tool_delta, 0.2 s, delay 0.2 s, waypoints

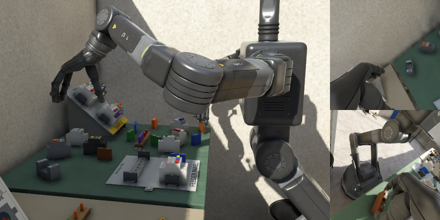R 179 410 1455, 0 100 1, 30 0 -95, 32, tips 15 14 124, 15 78 125, 6 44 71, -10 40 64, -21 39 57. L -227 173 854, 0 100 0, 99 0 -16, 96, tips 15 12 123, 21 -106 124, 4 -106 125, -13 -107 122, -28 -104 102. Base. Camera 458, 0 23 97, 100 -1 0

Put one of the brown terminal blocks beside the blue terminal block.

R495506468500499499485t500515498i501484498m500500497r500500497l501500498 L499500500 B500500500
